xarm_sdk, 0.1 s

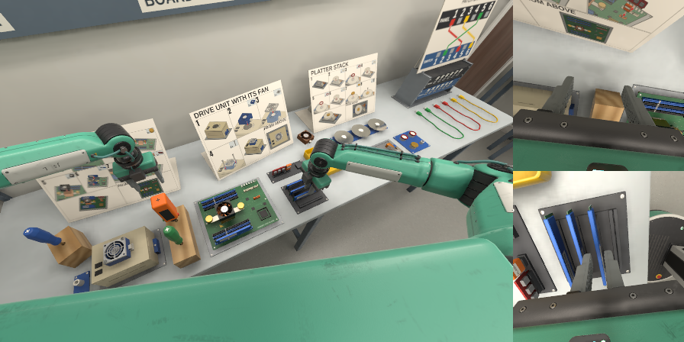R 496 -264 913, -1 1 -100, -95 -30 0, 18. L 541 312 999, 0 1 -100, 31 -95 -1, 70. Base. Camera 128 -9 1581, 58 -8 -81, -13 -99 0
right.set_servo_cartesian([496.2, -263.8, 913.3, 179.8, 0.4, -72.4])
right.set_gripper_position(137)
left.set_servo_cartesian([540.8, 312.1, 998.7, -179.4, -0.1, 17.9])
left.set_gripper_position(539)
base.move(0.0, 0.0, 0.0)

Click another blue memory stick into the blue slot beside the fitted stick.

right.set_servo_cartesian([496.2, -263.7, 892.6, 180.0, 0.4, -72.1])
left.set_servo_cartesian([540.8, 311.8, 998.7, -179.4, -0.1, 17.9])
base.move(-0.1, -0.1, 0.0)
